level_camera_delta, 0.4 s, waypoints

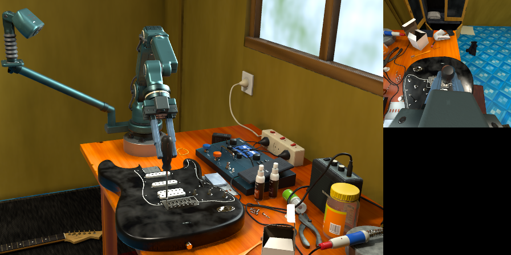R -46 459 1089, 20 72 -66, -96 1 -27, 23. Camera 1359, 1 34 94, 100 -3 0

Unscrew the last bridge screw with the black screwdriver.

R500506500501455502477
